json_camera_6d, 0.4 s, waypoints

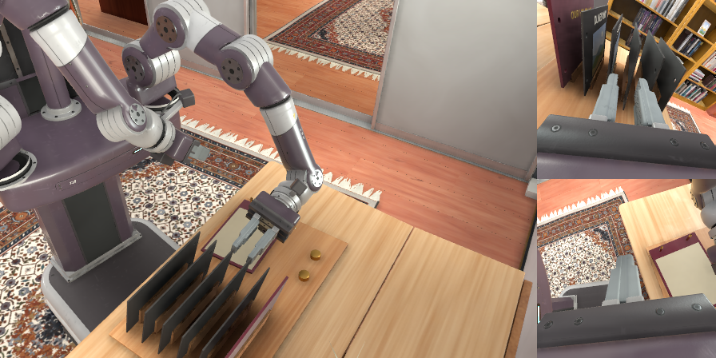R -141 -55 951, 47 20 86, 74 44 -51, 0. L -45 134 850, -55 61 -57, -81 -55 20, 25. Base. Camera 741, 1 -76 -65
{"right": {"position": [-0.141, -0.055, 0.951], "rotation": [0.483, -0.874, -0.059, 0.740, 0.443, -0.506], "gripper": 0.000}, "left": {"position": [-0.045, 0.134, 0.850], "rotation": [0.194, -0.570, -0.798, -0.812, -0.550, 0.195], "gripper": 0.025}, "base": [0.000, 0.000, 0.000]}

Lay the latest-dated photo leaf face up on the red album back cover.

{"right": {"position": [-0.140, -0.054, 0.951], "rotation": [0.483, -0.874, -0.058, 0.740, 0.443, -0.506], "gripper": 0.000}, "left": {"position": [-0.056, 0.137, 0.853], "rotation": [0.194, -0.569, -0.799, -0.810, -0.552, 0.196], "gripper": 0.025}, "base": [0.000, 0.000, 0.000]}
